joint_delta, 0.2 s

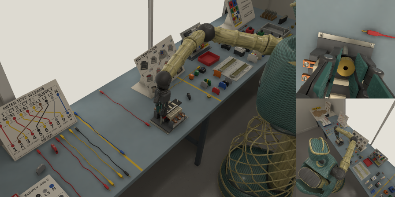R joints 99 -5 79 74 -78 -81 -163, 717 321 140, 1 0 -100, 87 -49 0, 23. Torso joints 631. Base. Camera 400 1469 1298, 25 -70 -67, -94 -33 0

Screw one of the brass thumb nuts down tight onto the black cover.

R500500499502499502502494 B500500500
